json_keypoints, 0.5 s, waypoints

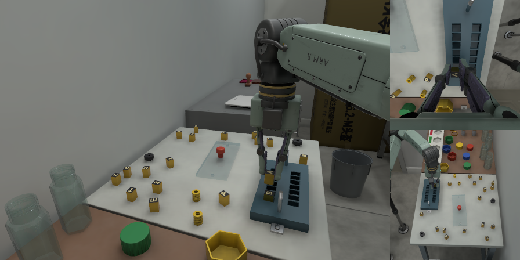R 494 157 74, 1 -1 -100, -96 -29 -1, 18. Base. Camera 319 585 332, 62 -70 -36, -76 -65 -5
{"arm": {"points": [493.2, 157.5, 194.2, 512.3, 162.3, 74.4, 476.1, 151.4, 74.1]}, "base": [0.0, 0.0, 0.000]}

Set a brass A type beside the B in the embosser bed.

{"arm": {"points": [491.1, 159.5, 187.3, 507.9, 163.9, 67.3, 474.7, 153.7, 67.3]}, "base": [-0.2, 0.2, 0.000]}
